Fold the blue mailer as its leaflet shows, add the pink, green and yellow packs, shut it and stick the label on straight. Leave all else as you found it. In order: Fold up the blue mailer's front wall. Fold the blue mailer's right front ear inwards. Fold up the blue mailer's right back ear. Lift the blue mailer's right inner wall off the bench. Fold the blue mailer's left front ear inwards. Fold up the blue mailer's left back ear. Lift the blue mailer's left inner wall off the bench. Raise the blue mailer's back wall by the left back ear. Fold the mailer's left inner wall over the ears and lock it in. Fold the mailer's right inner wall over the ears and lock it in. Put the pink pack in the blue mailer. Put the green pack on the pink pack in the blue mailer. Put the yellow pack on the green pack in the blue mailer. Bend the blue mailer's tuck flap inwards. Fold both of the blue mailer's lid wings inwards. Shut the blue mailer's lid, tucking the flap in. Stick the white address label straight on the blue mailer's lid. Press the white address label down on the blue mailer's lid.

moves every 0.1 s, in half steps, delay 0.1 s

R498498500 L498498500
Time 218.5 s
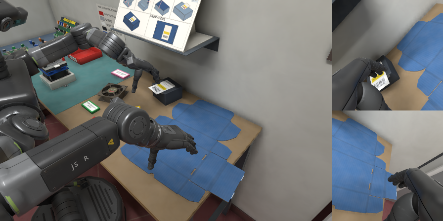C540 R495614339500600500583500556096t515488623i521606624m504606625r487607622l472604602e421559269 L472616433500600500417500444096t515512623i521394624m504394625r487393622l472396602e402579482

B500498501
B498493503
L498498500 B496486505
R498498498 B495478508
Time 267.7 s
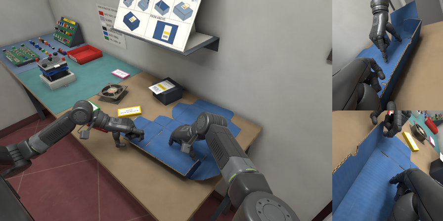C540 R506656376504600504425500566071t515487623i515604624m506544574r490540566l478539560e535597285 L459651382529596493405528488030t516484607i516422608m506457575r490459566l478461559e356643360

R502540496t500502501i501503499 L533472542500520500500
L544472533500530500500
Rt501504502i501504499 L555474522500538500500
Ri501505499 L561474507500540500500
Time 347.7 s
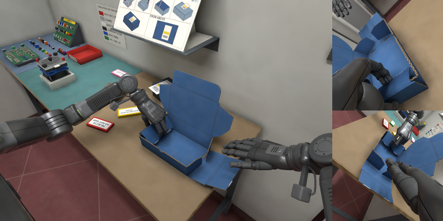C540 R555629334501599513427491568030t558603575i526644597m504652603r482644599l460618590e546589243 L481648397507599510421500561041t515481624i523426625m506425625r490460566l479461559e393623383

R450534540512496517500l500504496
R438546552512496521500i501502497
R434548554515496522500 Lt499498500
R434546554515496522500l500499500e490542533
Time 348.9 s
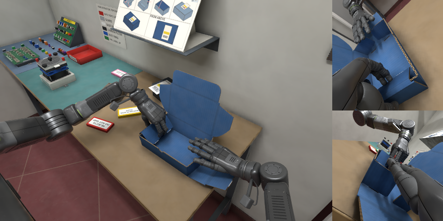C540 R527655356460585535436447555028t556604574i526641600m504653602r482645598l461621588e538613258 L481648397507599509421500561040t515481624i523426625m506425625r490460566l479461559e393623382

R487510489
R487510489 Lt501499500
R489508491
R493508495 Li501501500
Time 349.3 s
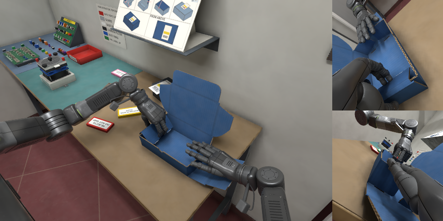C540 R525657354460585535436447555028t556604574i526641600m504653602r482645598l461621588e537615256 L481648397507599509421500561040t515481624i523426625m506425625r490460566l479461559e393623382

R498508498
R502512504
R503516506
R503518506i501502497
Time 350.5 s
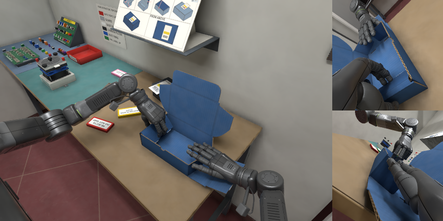C540 R526661356460583538436445554031t556604574i526646594m504653602r482645598l461624584e536617258 L480647397507599510421500561040t515480625i523426626m506425625r490460566l479461559e393623382

Ri503501496l497497501 L496500502495502493500
R498518500i503501497l497499498 L491500505486502484500t501498500i500501500m500501500
R496512500494496499500i503500497l498500497 L487500506479502474500t500497500i500501500m500501500
Ri503500498l498501497 L487502508477500473500t500494499i500503499m500503499r500500499l500500499
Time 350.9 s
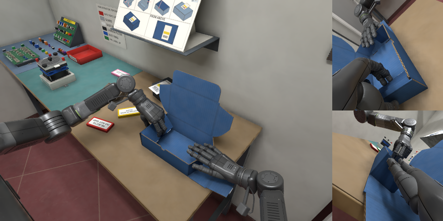C540 R527662356459584537437445555032t556604574i528649590m504653602r482645598l458623583e535617259 L480648397514599504422509562038t515479624i524426625m506426625r490460566l479461559e391624382

Ri502499499l499500499 L487506508479500472500t500493499r500500497l500500497
R496504498i501498500l500500501 L489512507481500476500t500493499i500504500m500504499
R496504496i499497502l501500502 L491516505486500484500i500504500m500504499r500500497
R496506496i499497503l501499503 L494520503493500493500t501496499i500505500m500505499r500500497l501499498
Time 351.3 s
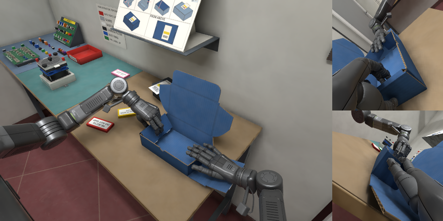C540 R526663355459584536436446554032t556604574i530648588m504653602r482645598l458624580e535618259 L479648398531595491426531559031t515474624i524428625m506428625r490460563l479461557e387629379

R495506495i498498503 L496526500t501495499i499505499m500505499r500500497l501499498
R493508495496498500500i498498504l501498504 L496528500i499505499r500499497l501499498
R493508493494498503500i499498504l502498504 L496530500t500494499i500503499l500500498
R491508495492498503500i500498505 L494530501t500495500r500499498l500500498
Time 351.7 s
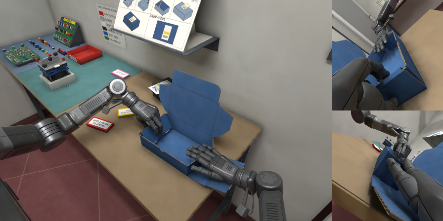C540 R525662354459584535436446554031t556604574i527646591m504653602r482645598l459625581e535618259 L479649398534593490427533559029t515474624i523431625m506431625r490457560l479460554e386630378

R493510495492496503500i500497505 L494530501m500502500
R493510495492496503500l501498503 L494530501t500496500i500501500m500501500r500501499l500499499
R493512495i501497505l501498503 Lt500497499r500503500
R491512495i502497505l500498504 Lt500498499i499500500m499500500r500503501l500500501
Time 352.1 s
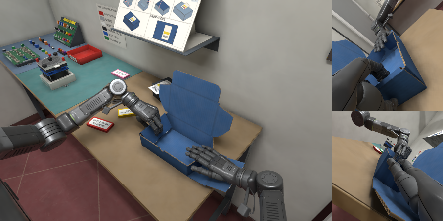C540 R525662353456584533436445555031t556604574i525645593m504653602r482645598l460624583e535617259 L479649398534593490427533560029t515475624i524431625m506431625r490455558l479459553e386630378

Ri502496505l500497504 Lt500499499r500504502l500501502
Ri502496505l500496505 Lt500499500r500503503l500501503
Ri503496506 Lt500497500i500501500m500501500
R496514500i503497504 Lt501493499i500503500m501503499r500502502l501500501
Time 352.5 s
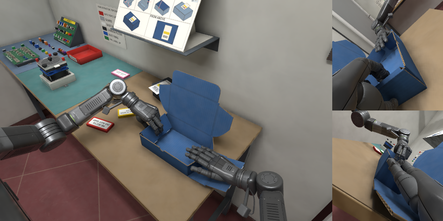C540 R524662353456584533437445555030t556604574i526645594m504653602r482645598l461622586e535617259 L479649398535593491427533560031t515476624i523430625m506430625r489457559l478460555e386630378

Ri503495506 Lr500502500l501499498
R496514500i502493509 L494528501t500496499m500502499r500501500l500499498
R494502503498498498500l499499501 L496518498t500499500i500500499m499500500r500500501l499500500
R493490507498498502500i502494507e504490504 L498506498t500501500i500499500r500500501
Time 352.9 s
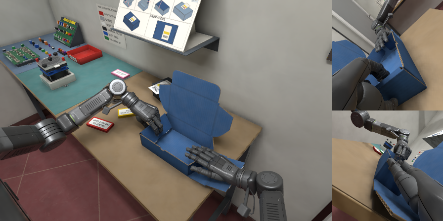C540 R524661353456584533437445555030t556604574i527644595m504653602r482645598l461621587e535617259 L479649398535593491427533560030t515475624i523430625m507430625r489456559l478459554e386630378

R493480513500496504500 L500496496t500501500i500498500m500498500
R494470517501496506500i501493507l500502498 L502488496m500499500l501500501
R496462521501496510500i500497503l500502497 L503484494t500501500i500499500m500499500
R498462518501496512500i499504496 L503484494t500505500i500495500m500496500
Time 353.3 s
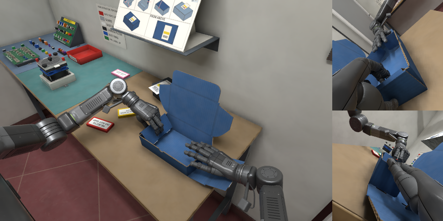C540 R523657356452582532438443553027t556604574i528637604m504653602r482645598l460622587e536616260 L479648398533594489426532559034t515477624i524428625m506428625r489456560l478460555e386630378

R500474514501496510500i498505494 L501490494t500508500i500492500m500493500r500501501l500500502
R501486508501496506500i498505495 Lt500508500i500492500m500492500r501503504l501501503
Ri499503497 Lt500505500
R500496500500498502500 Lt500501500i500499500m500499500r500501502l501501503
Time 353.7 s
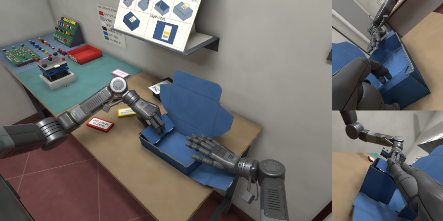C540 R523653358447579531440439551029t556604574i527642599m504653602r482645598l460622585e535615265 L480647397533594489426533559048t515484624i524420625m506422625r490457561l478460557e387629379

R498498498i500501498 Li500501500m500502500r500500502
Ri500502498 Li500502500r500500502
hold
Ri500501498 Li500502500r500501501
Ri500502498 Lm501501500r500501501
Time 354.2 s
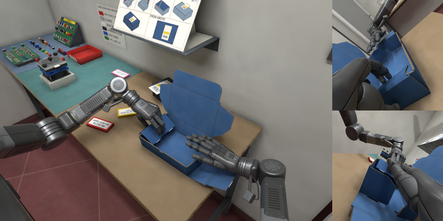C540 R523653358445578531440438551030t556604574i527644597m504653602r482645598l460622585e535615266 L480647397533594489426533559050t515485624i524420625m506421625r490459565l479461559e387629378

R500500498
Ri500501498
Ri501502498
hold
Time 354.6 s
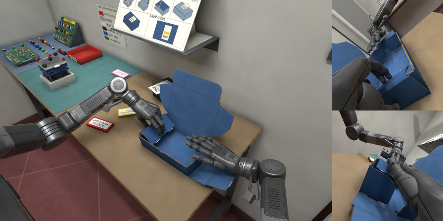C540 R524653358446578531440438551030t556604574i526644597m504653602r482645598l460622585e535615266 L480647397533594489426533559050t515485624i524420625m507421625r490460566l479461559e387629378

Ri500501498 Li500502500
Ri500502498
R508502497496498502500 Lm500501500
R526506495493494507500i500501498
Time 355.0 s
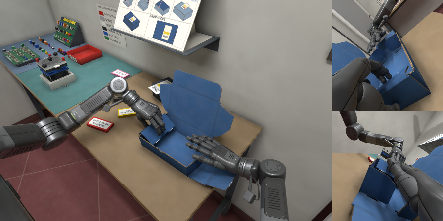C540 R524653358445578531440438551029t556604574i527643598m504653602r482645598l460622585e535615266 L480647397533594489426533559049t515485624i524421625m507421625r490460566l479461559e387629378

R531510492491490507500i500502498
R521514491493490507500
R507516491495494505500i500501498
R501512494i500502498 Li500501500m499500500
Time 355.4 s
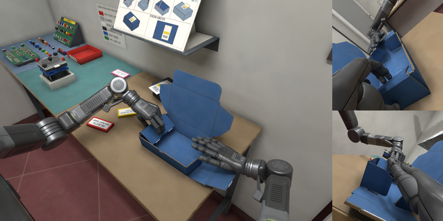C540 R528655357441577524440438551030t556604574i527643598m504653602r482645598l460622585e533614275 L480647397533594489426533559049t515485624i524421625m507422625r490460566l479461559e387629378

R494508497
R488506499i500501498
R482504502i500502498
R482504502 Li500500501
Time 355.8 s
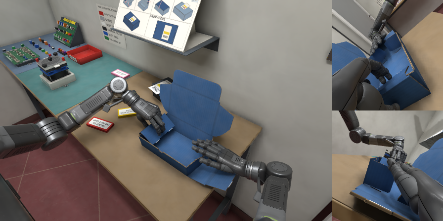C540 R528657356439576523441438551030t556604574i526643597m504653602r482645598l460623584e532615276 L480647397533594489426533559049t515485624i524421625m506422625r490460566l479461559e387629378

R480506500i500501498l500500501
R478508501i501502498l501499502
R478510499 Lt501497500
R479512496i500501498l501498502 Lt501496500i500500499
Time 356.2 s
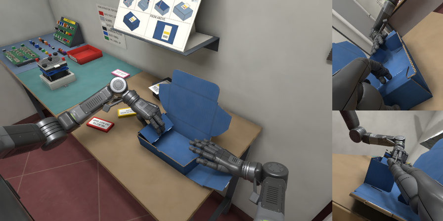C540 R525658357440576524441438551029t556604574i526642599m504653602r482645598l460625582e532616274 L480647397533594489426532559052t514488624i524421626m506422625r490460566l479461559e387629379

R481514492i500502498l500498503 Lt501495500
R485514492l499497504
R491512491i500501498l499496505 Lt501494500i500504500m500502500
Ri500502498l499494507 Lt501488499i499507499m500505499r500500497l500499498
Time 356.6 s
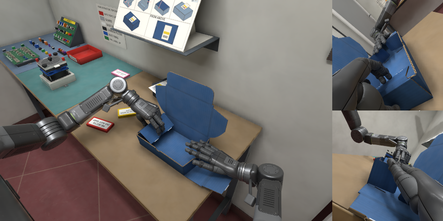C540 R522659356440576524440437550029t556604574i527643598m504653602r482645598l461626581e532617272 L479647398533594489426532559051t514487624i524420625m506421625r490460566l479461559e387629379

Lt502481497i499510499m500508498l501500497
Ri500501498l498495506 Lt502483498i499507499r500500497
R498506496i500502498l498495505 Lt501488499i500504500m500503500r500500497l501499497
Rl498495505 Lt500495500i500502500m500500501r500500497l501500498
